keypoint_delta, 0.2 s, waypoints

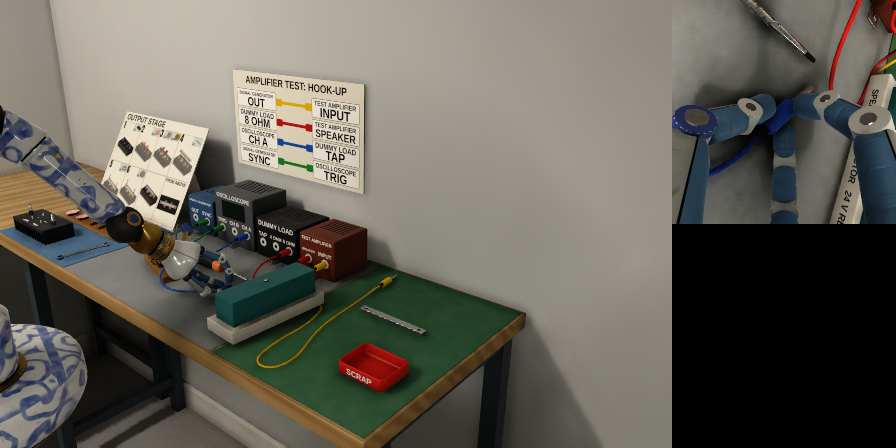R -257 613 1263, 68 67 29, 64 -36 -68, 17, tips 0 -16 146, 14 8 146, -15 9 146. Base. Camera 631, 0 35 94, 100 1 0

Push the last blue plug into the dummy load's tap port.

R500502500507496493493505508t500504498i495497497m506496497
